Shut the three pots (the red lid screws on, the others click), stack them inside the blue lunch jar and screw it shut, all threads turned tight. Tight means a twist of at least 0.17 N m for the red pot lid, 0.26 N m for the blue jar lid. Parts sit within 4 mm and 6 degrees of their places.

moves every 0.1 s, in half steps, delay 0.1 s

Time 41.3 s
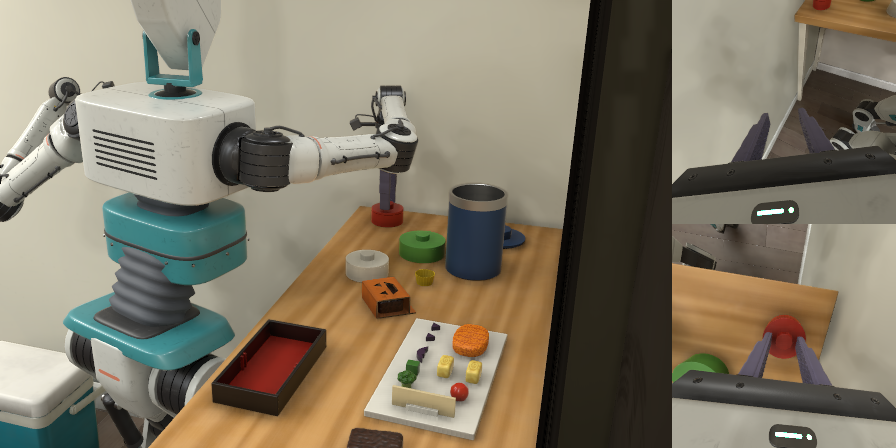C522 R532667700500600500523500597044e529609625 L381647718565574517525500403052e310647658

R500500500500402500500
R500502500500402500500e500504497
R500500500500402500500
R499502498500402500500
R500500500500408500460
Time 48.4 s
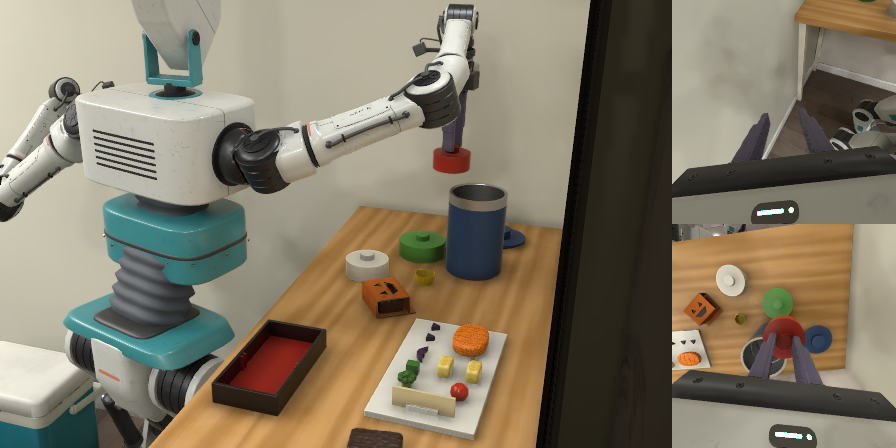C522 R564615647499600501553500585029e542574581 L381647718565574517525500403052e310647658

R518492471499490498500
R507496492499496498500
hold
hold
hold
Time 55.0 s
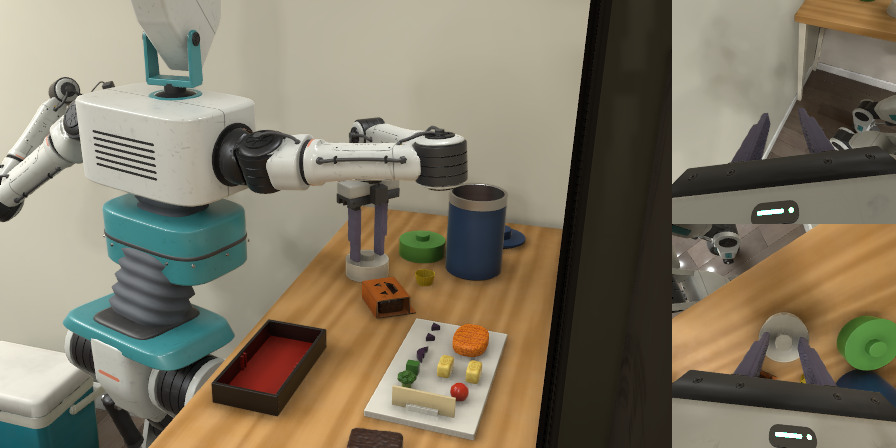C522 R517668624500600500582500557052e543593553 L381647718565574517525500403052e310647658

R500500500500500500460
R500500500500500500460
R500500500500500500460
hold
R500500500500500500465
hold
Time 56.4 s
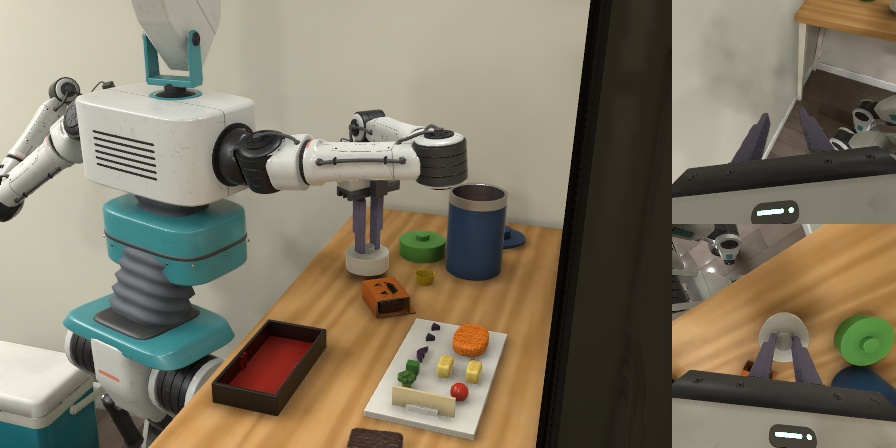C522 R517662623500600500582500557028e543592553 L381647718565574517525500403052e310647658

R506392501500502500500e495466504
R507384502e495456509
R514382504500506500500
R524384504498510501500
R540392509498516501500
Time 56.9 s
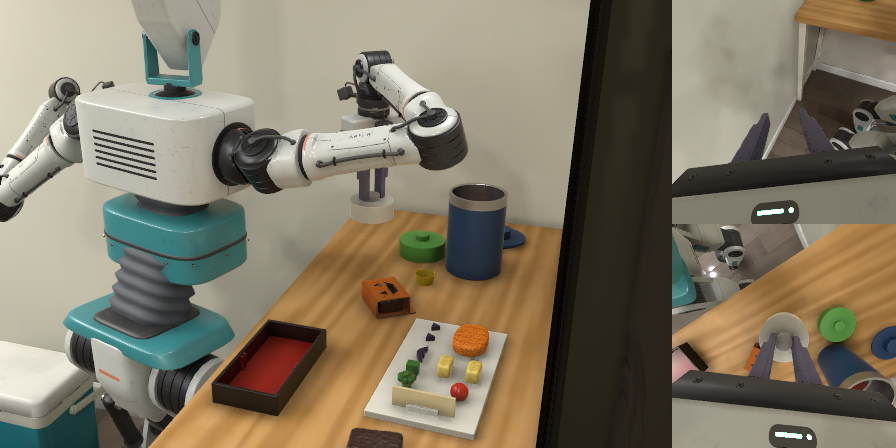C522 R519632624499600501584500554028e542584554 L381647718565574517525500403052e310647658

R560404514499524498500
R583434518499534498500
R603466523499542498500
R612494526499546498500e501488520
R612508526500544497500
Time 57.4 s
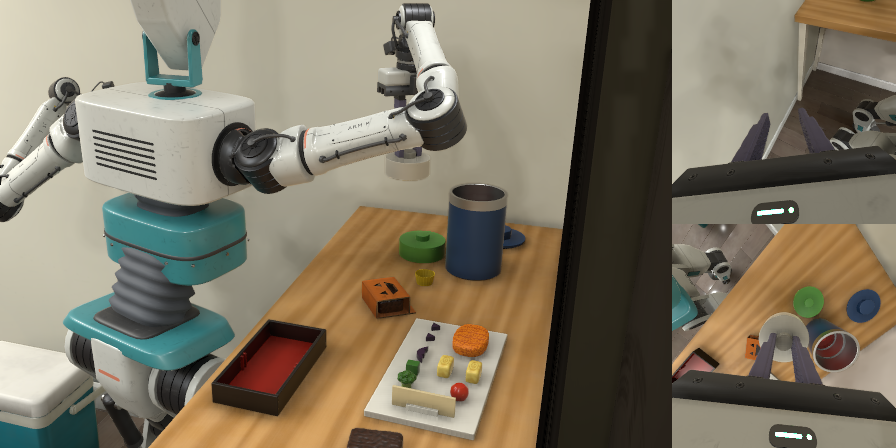C522 R540613629498600500596502528028e541577560 L381647718565574517525500403052e310647658

R593510521502536496500
R568508515500528497500
R537506509
R512504503500504497500
hold
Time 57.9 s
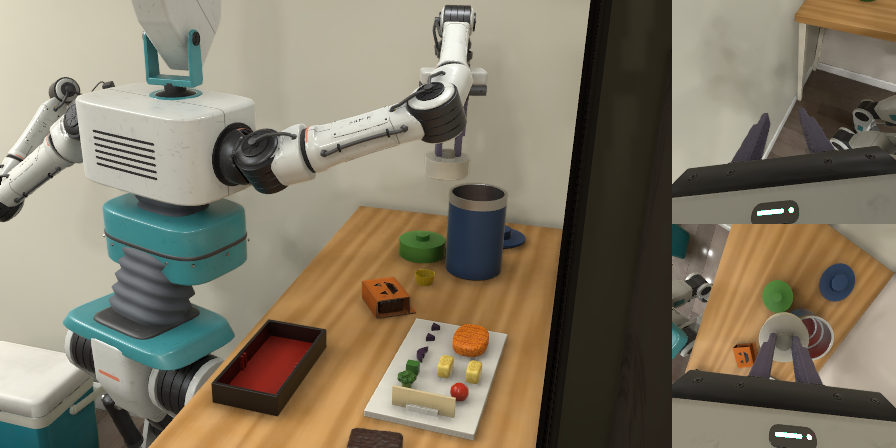C522 R558615633499600500600501503028e542576565 L381647718565574517525500403052e310647658

hold
hold
R526506494
R553514486
R569524484
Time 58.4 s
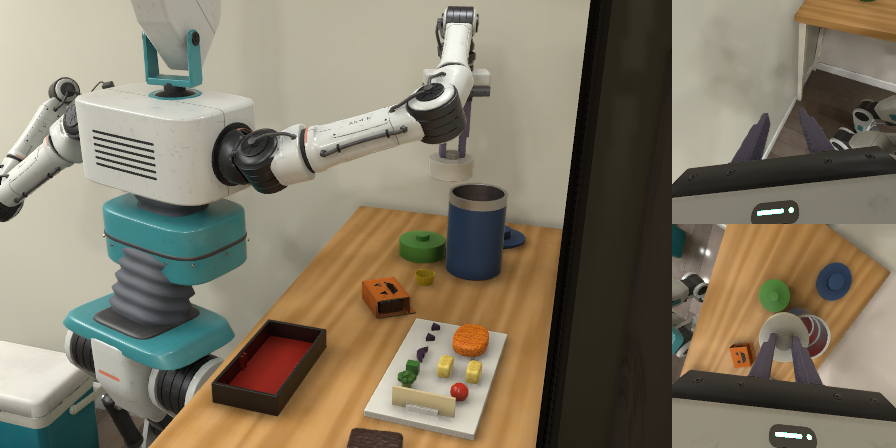C522 R562615632500600501600500503028e542576565 L381647718565574517525500403052e310647658

R570532482502500499500
R550550489
R525570493
R509578498
R503572500
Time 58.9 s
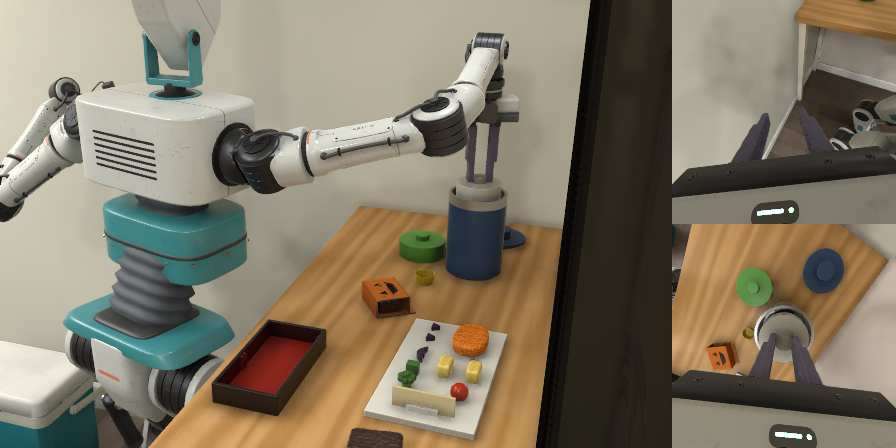C522 R575629629500600501600500503028e543582563 L381647718565574517525500403052e310647658

R500558500e500514487
R498548501
R498554501
R499564498
R500558497
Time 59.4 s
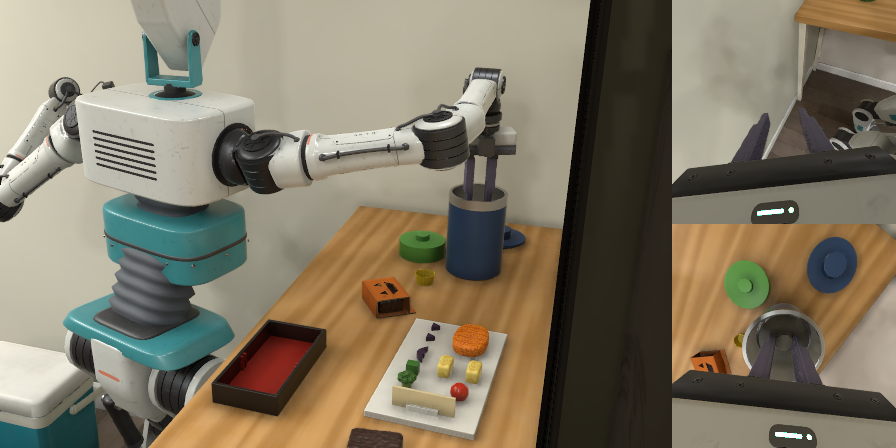C522 R575646629500600501600500503028e544587560 L381647718565574517525500403052e310647658

R500542500
R500522500
R500508500
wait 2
R500504500
R500502500500500500514
R500500500
hold
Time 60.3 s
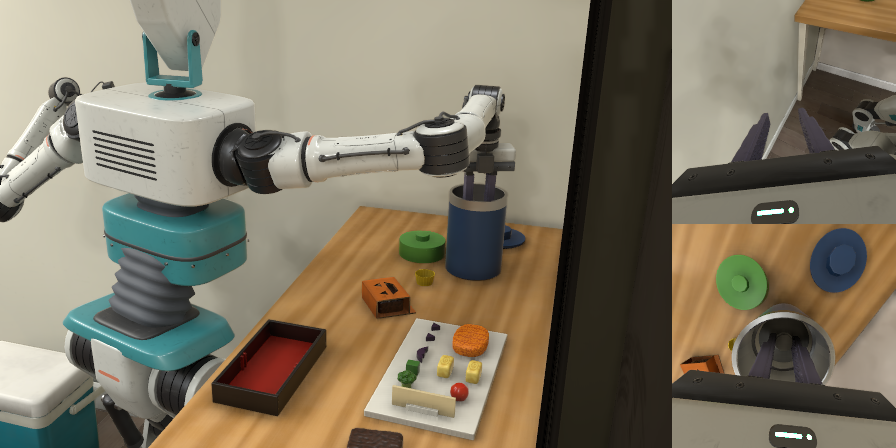C522 R575653629500600501600500503028e544589560 L381647718565574517525500403052e310648658

hold
hold
hold
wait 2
R500482500
R500458500
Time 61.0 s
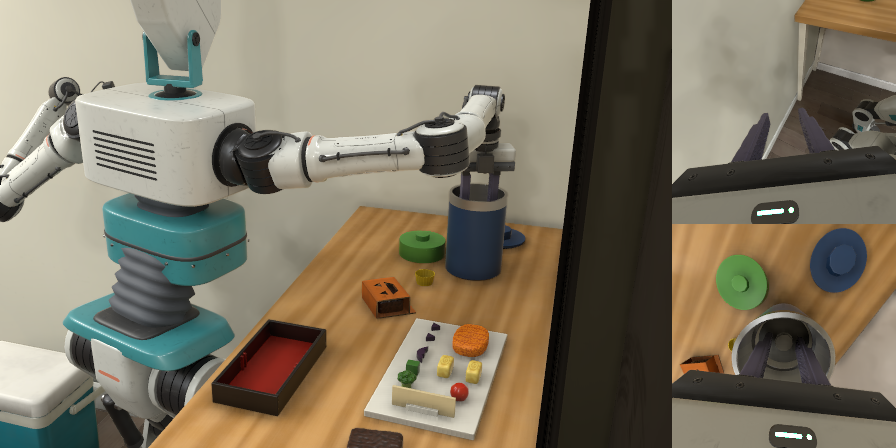C522 R575653629500600501600500503042e544589559 L381647718565574517525500403052e310647658

R500428500
R500404503e496468511
R495390509502502499500e496456521
R485386520503506498500
R468398543505512493500
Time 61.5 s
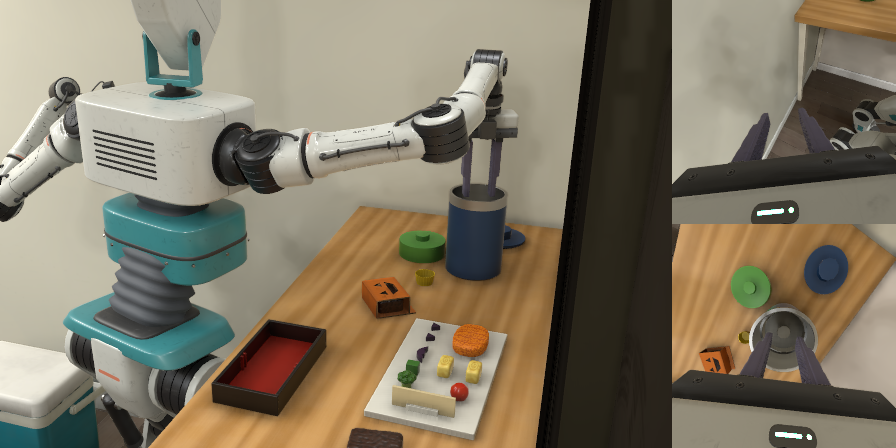C522 R574632630500600502600500502042e543583562 L381647718565574517525500403052e310647658

R454416567510520490500
R442436584514524486500
R437458588519530485510
R441510580528542480500e496492498
R450560563538552477500
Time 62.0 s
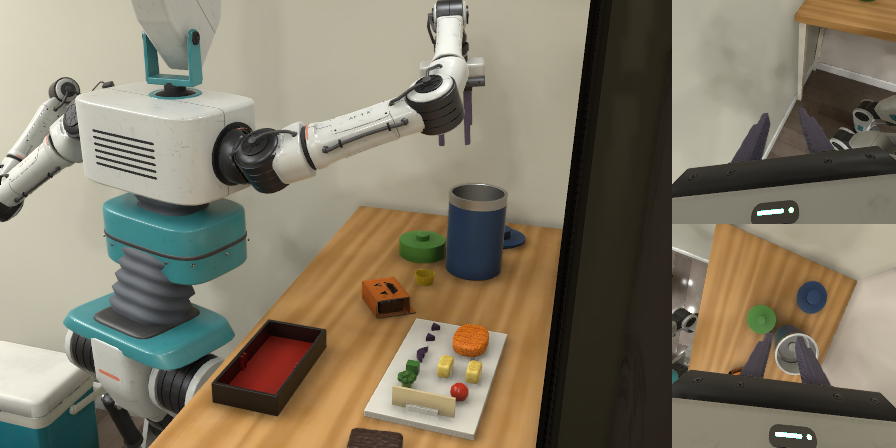C522 R561611648512599512598490482042e542573571 L381647718565574517525500403052e310647658

R465594536543550481500
R478612515543544486500
R487618500541540490500
R489612493539536492500
R491590492533526494500
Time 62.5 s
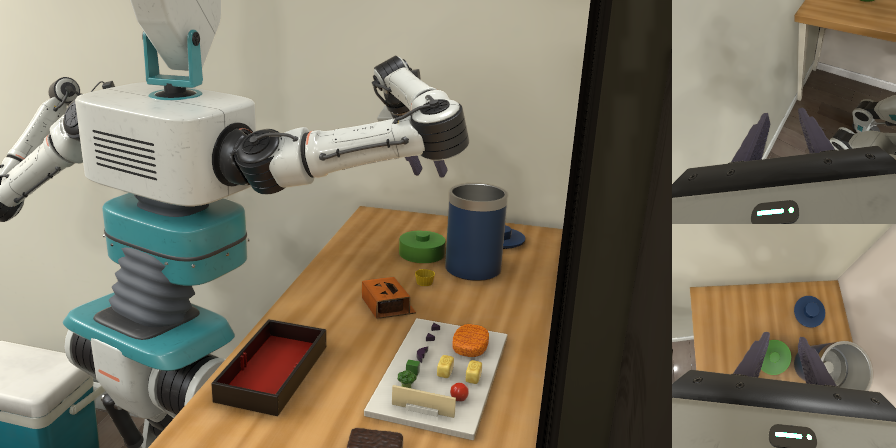C522 R553635657539585535578490438052e543584560 L381647718565574517525500403052e310647658

R495566494523518497500e500530477
R500534497513510500500e498510488
R500510500
hold
hold
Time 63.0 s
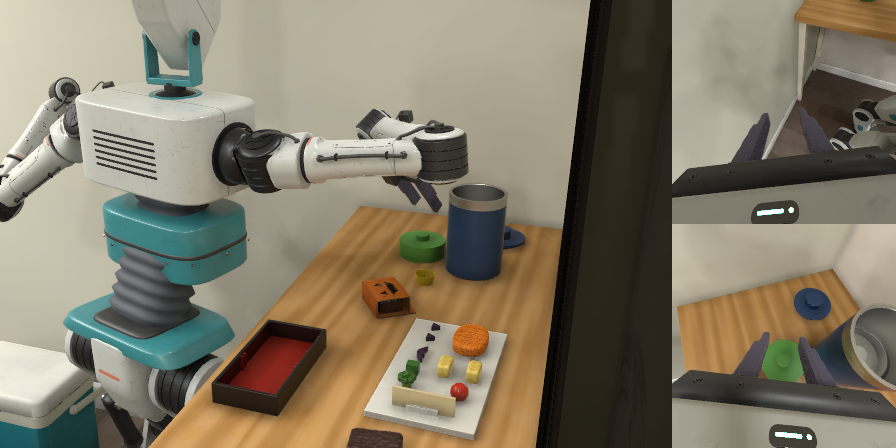C522 R551650655547577544568500427052e543591555 L381647718565574517525500403052e310647658

R498520488
R495542478
R494558477
R496564482
R498554491
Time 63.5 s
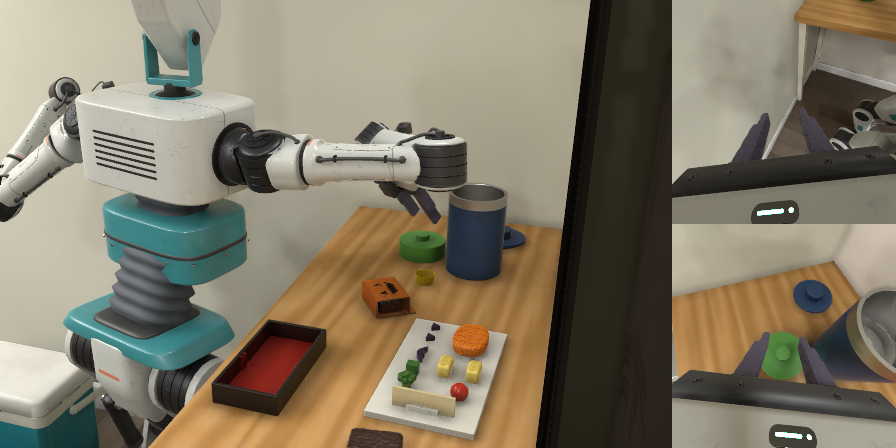C522 R551658652547577544568500427052e543594552 L381647718565574517525500403052e310647658

R499536498
R500518500
hold
hold
R500500500500500500460
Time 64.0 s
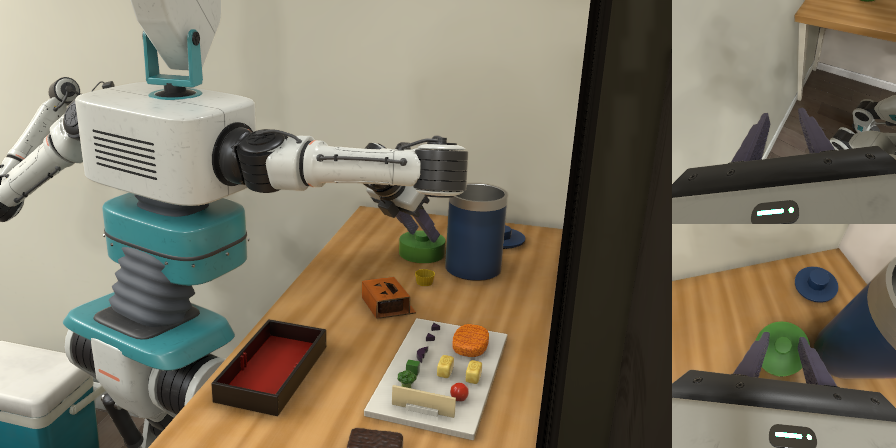C522 R550666651547577544568500427052e543597552 L381647718565574517525500403052e310647658

R500500500500500500460
R500500500500500500460
hold
R500500500500500500467
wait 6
R500480500
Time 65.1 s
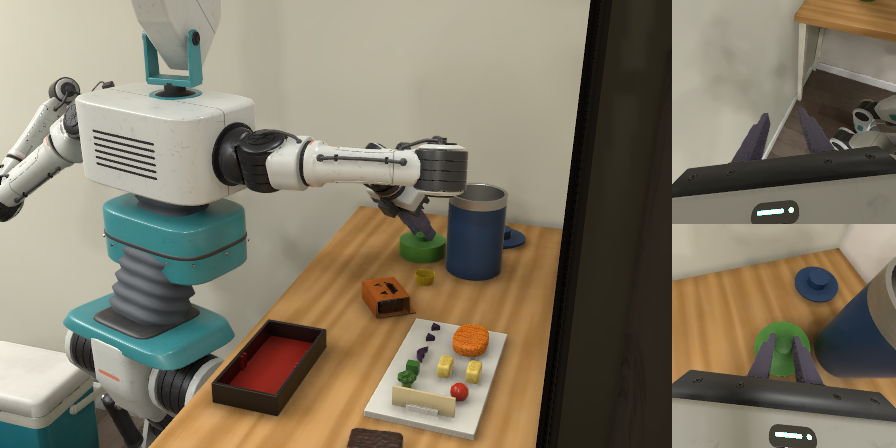C522 R550666651547577544568500427030e543597552 L381647718565574517525500403052e310647658

R500454500
R500420500
R496394501e494470489
R488378502500498500500
R478376505
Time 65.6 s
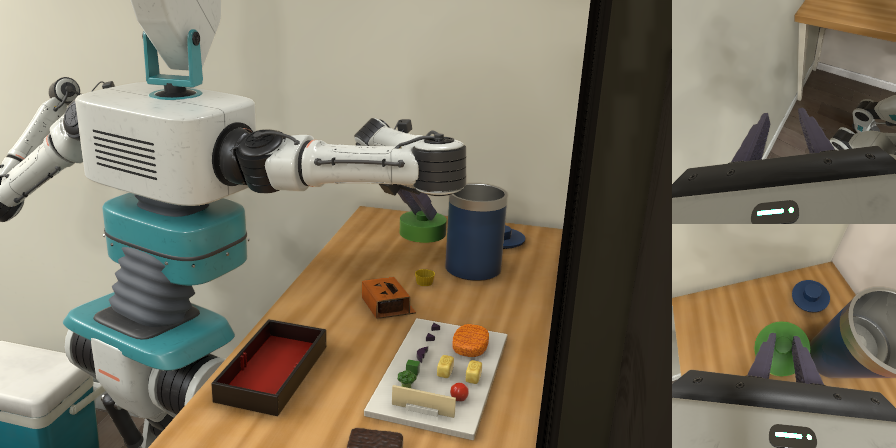C522 R550650651547577544568500427030e542593550 L381647718565574517525500403052e310647658

R453386509499494498500
R437400507499488498500
R460420485500482500500
R503438462500476500500
R555454446501478502500
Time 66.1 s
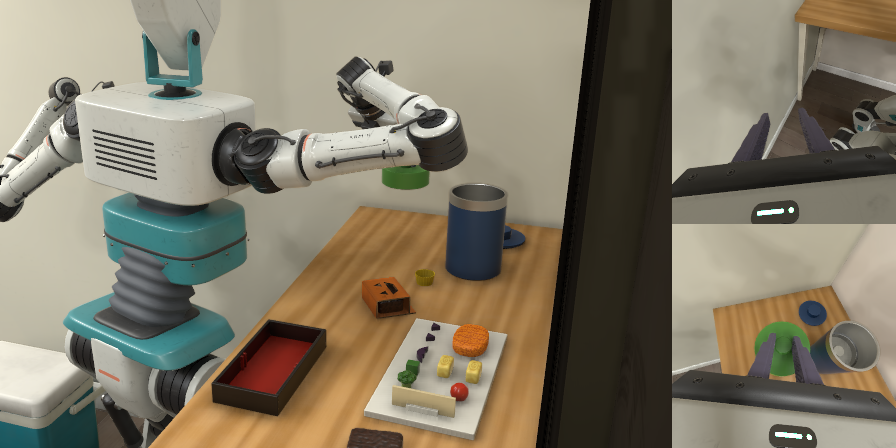C522 R539622651543577547574499433030e541585552 L381647718565574517525500403052e310647658

R586468442500484500500
R584478448502490499500
R563486463500494497500
R533492481
R511498494
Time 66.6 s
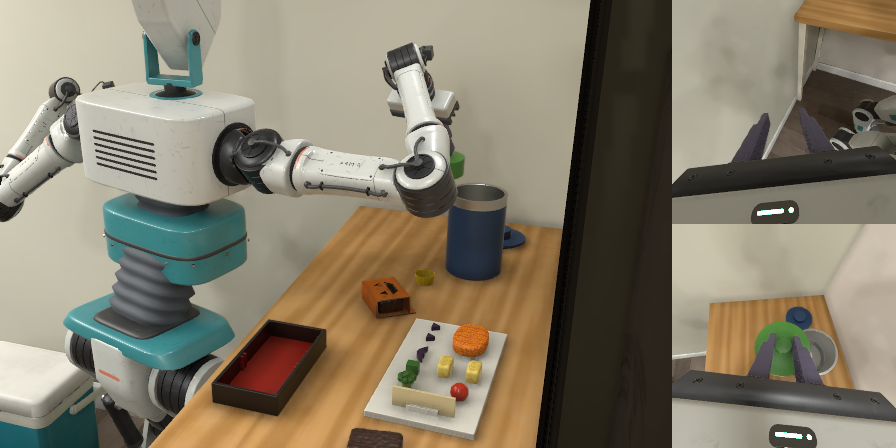C522 R557613637535576554583501445030e535597535 L381647718565574517525500403052e310647658

hold
R500500500500500500500
hold
R504500499
R523504494
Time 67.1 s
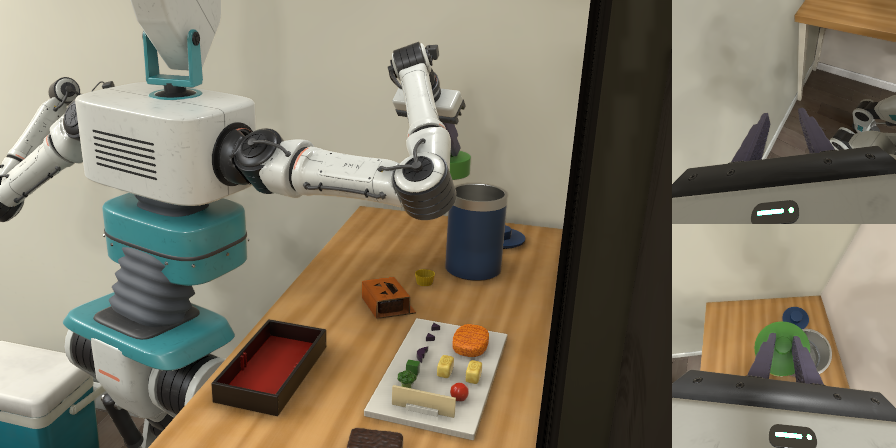C522 R558613636536577553583500445030e535598535 L381647718565574517525500403052e310647658

R544510485
R562518479
R568524477
R553530481
R536534487
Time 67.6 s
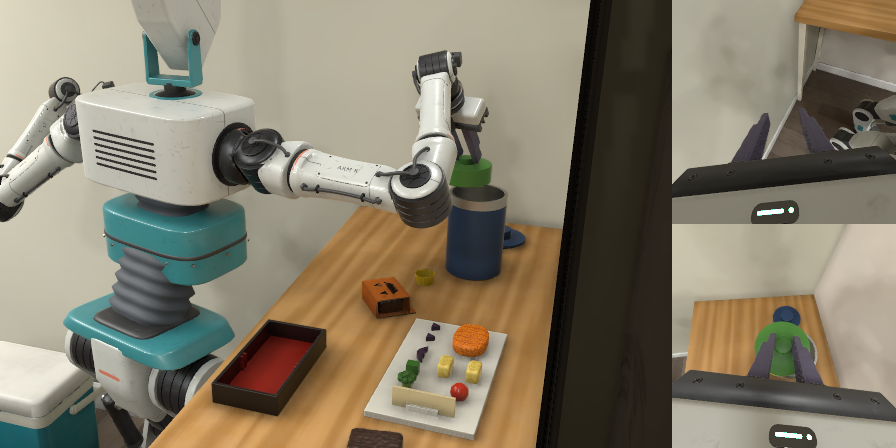C522 R571617632535577554583500445030e533601532 L381647718565574517525500403052e310647658

R518538494e491518492
R506544498500500500500e490520490
R500556500e488516484
R498564501e486516486
R497560500
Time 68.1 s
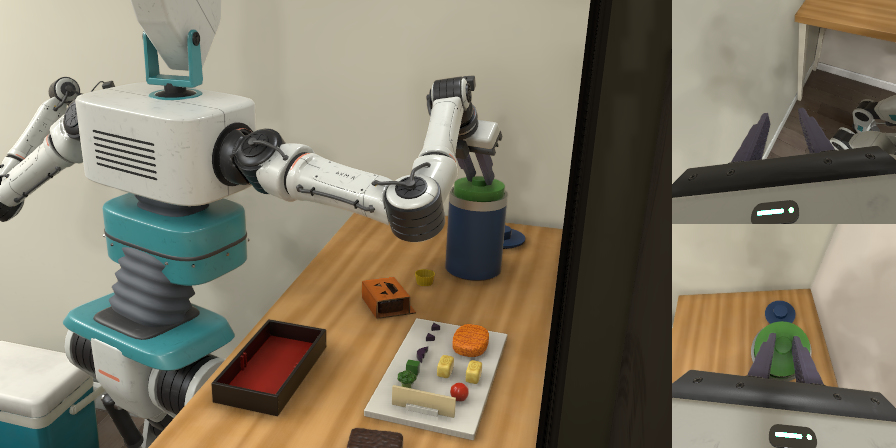C522 R576628631536577554583500445030e530605528 L381647718565574517525500403052e310647658

R500540500
R499522498
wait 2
R500504500
R500502500498500501512
R500500500
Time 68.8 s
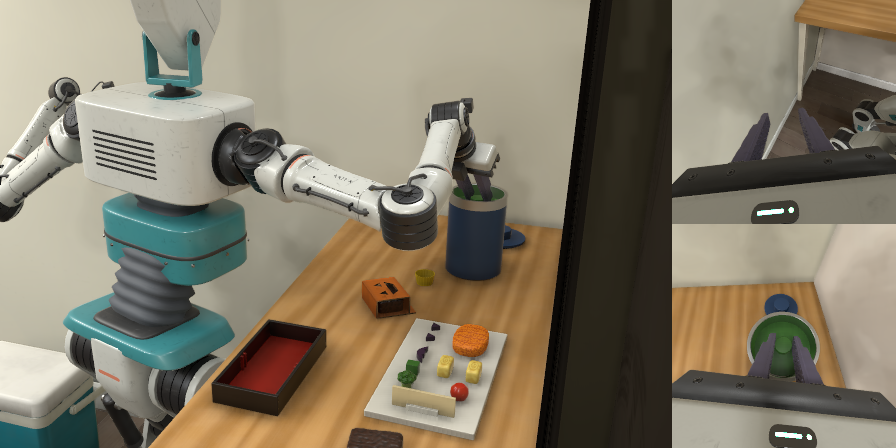C522 R576637631536576554583500445030e528607526 L381647718565574517525500403052e310647658

hold
hold
hold
hold
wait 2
R500482500
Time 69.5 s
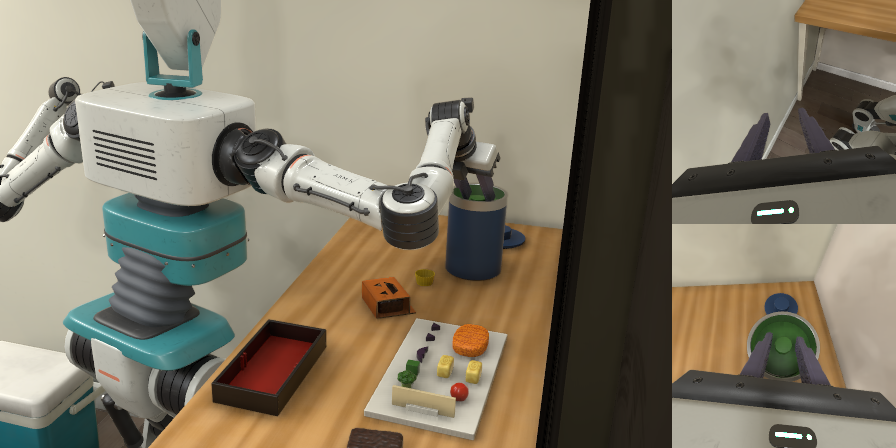C522 R576637631535577554583500445042e528607527 L381647718565574517525500403052e310647658

R501462502
R501438504497498500500
R503424508493492501500
R512430521477472500500
R520448535462454500530
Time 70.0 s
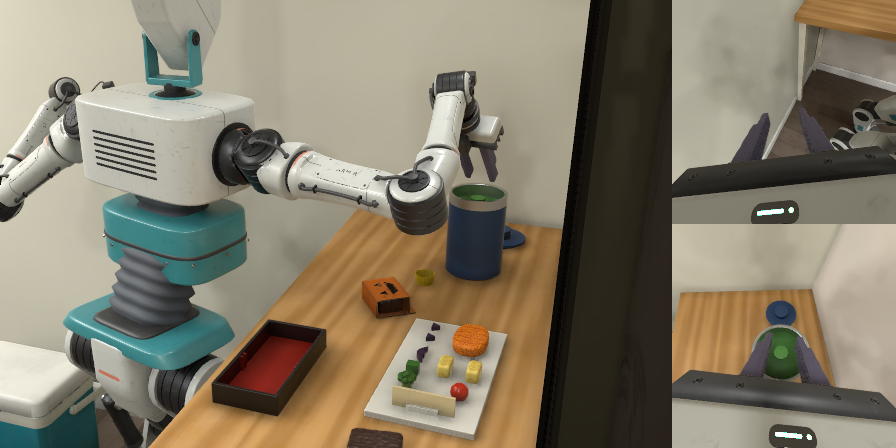C522 R576623632533579552586498449042e532603531 L381647718565574517525500403052e310647658

R526474543456446496500
R527496540457446491500e531424600
R525504531464454487500
R520502522476468489500
R512504511488484494500
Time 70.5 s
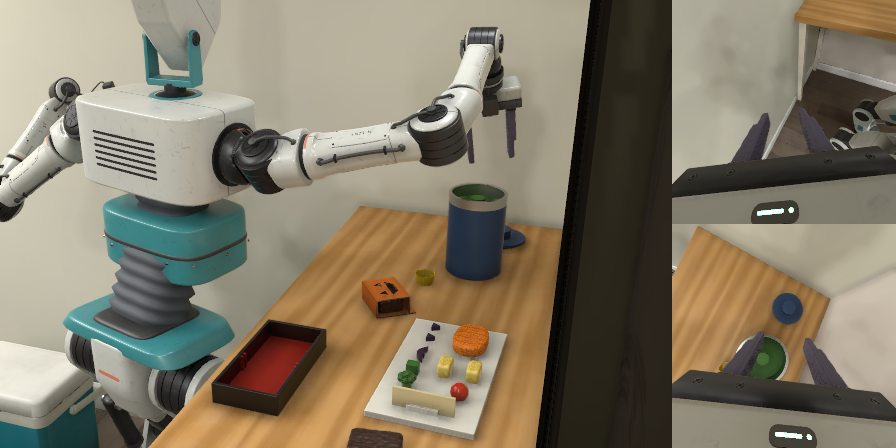C522 R583618642518593531598482497072e542583555 L381647718565574517525500403052e310647658

hold
hold
hold
hold
B509500500
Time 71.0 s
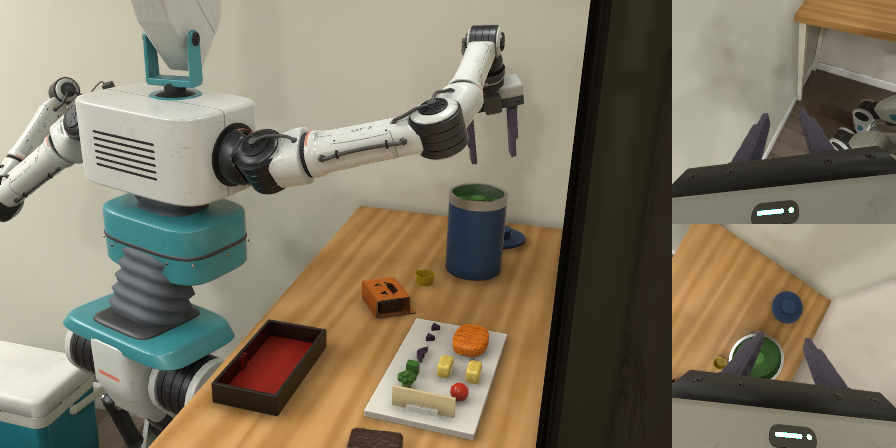C522 R584619643518594529598480501072e542581559 L381647718565574517525500403052e310647658

B524500500
B537500500
B539500500
B530500500
B514500500
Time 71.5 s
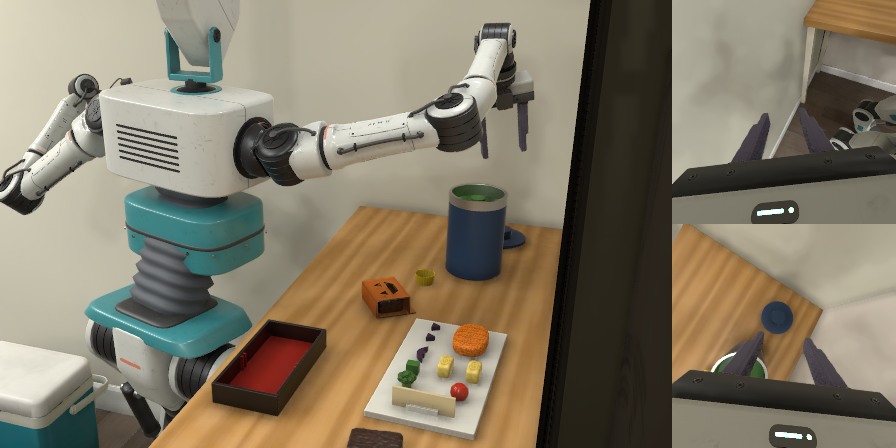C522 R593619656518594529598480501072e550581570 L390647731565574517525500403052e318647669

hold
hold
hold
hold
hold
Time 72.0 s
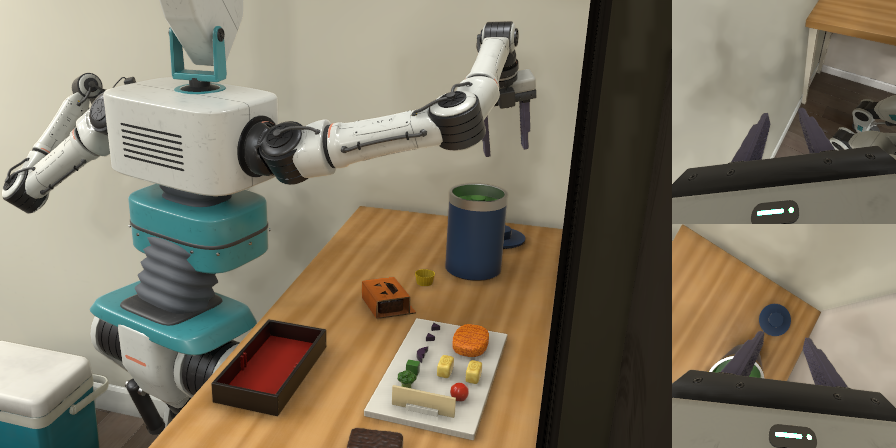C522 R593619656518594529598480501072e552581573 L391647732565574517525500403052e320647672

hold
R506526508493488501500
R511558517483474501500
R517590528475462504500
R520608532471452505500
R523616535472448507500
